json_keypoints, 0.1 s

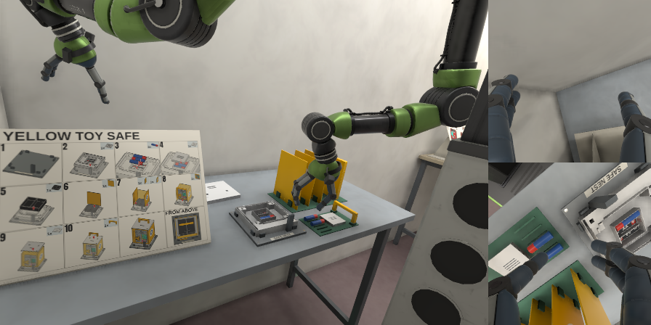R 243 -36 72, 16 13 -98, 62 76 20, 57, tips 0 -37 145, 12 36 147, -12 36 146. L 702 479 339, 59 -2 -80, -50 -80 -35, 126, tips 0 75 145, 12 -74 147, -12 -74 147. Base. Camera -138 570 410, 72 -62 -32, -62 -78 11
{"right": {"points": [223.6, -51.5, 189.9, 218.9, -64.8, 64.7, 266.6, -7.0, 80.2], "thumb": [0.0, -37.4, 145.1], "index": [11.5, 36.1, 146.8], "middle": [-11.5, 36.4, 146.4]}, "left": {"points": [630.4, 481.3, 435.6, 665.3, 421.0, 313.6, 737.9, 537.2, 364.4], "thumb": [0.0, 75.2, 145.4], "index": [11.5, -74.1, 146.5], "middle": [-11.5, -74.1, 146.5]}, "base": [0.0, 0.0, 0.000]}

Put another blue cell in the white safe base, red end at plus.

{"right": {"points": [222.5, -64.3, 180.0, 212.7, -92.1, 57.5, 225.1, -17.0, 63.3], "thumb": [0.0, -38.1, 145.6], "index": [11.5, 36.4, 147.2], "middle": [-11.5, 36.5, 146.4]}, "left": {"points": [630.6, 481.4, 435.6, 665.3, 421.0, 313.6, 738.0, 537.3, 364.3]}, "base": [0.1, 0.1, 0.000]}
